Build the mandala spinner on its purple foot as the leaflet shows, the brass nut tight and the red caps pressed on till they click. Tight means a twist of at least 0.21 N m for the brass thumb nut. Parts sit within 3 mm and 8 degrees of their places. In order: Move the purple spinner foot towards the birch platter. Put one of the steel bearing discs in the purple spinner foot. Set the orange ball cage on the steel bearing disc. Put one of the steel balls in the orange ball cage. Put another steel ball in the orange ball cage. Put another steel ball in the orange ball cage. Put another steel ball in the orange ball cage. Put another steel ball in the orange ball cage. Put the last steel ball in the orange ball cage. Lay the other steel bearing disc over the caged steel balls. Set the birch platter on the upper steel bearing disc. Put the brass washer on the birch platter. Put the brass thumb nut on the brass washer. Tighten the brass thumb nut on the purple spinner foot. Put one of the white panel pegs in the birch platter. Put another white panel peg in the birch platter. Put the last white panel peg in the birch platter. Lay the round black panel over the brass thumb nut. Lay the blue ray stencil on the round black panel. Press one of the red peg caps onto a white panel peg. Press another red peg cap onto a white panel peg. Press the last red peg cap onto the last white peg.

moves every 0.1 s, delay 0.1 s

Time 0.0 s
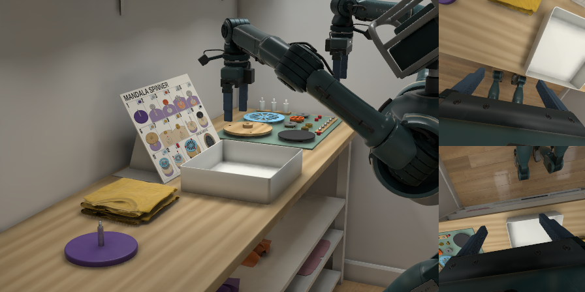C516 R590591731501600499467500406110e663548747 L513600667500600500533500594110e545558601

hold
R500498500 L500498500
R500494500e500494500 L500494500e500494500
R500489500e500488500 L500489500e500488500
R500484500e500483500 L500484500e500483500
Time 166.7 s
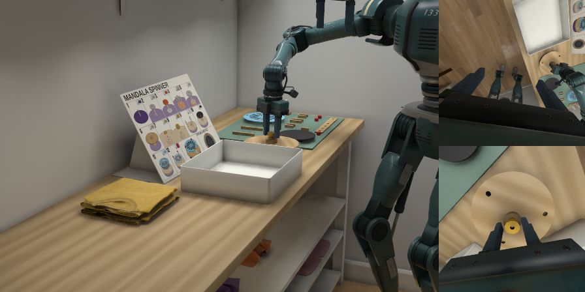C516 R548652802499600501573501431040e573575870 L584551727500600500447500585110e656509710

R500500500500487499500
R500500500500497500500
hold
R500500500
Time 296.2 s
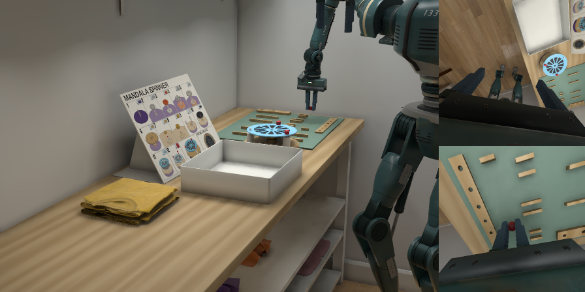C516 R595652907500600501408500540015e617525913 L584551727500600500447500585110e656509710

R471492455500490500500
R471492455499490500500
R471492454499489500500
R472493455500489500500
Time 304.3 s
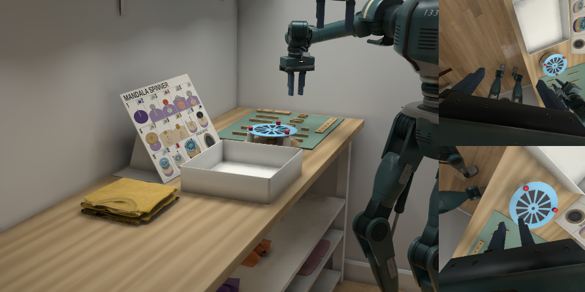C516 R570615805499600500410499457027e576575878 L584551727500600500447500585110e656509710

Re500499501
hold
hold
hold
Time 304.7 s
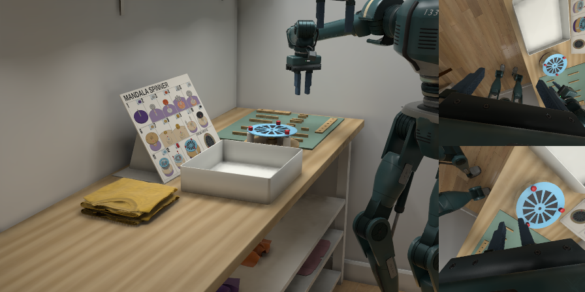C516 R574615805500600500409500457027e576574879 L584551727500600500447500585110e656509710

hold
hold
hold
hold
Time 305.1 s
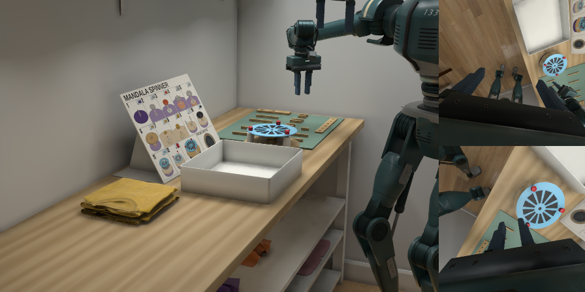C516 R574615805500600500410500457027e576574879 L584551727500600500447500585110e656509710

hold
hold
hold
hold
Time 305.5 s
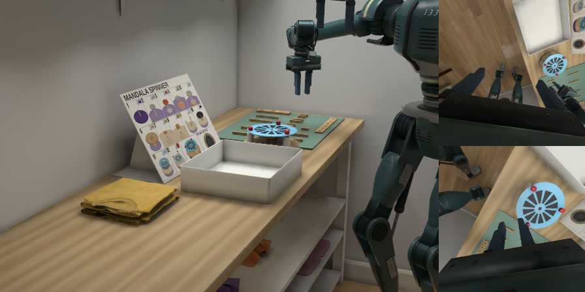C516 R574615805500600500410500457027e576574879 L584551727500600500447500585110e656509710

done
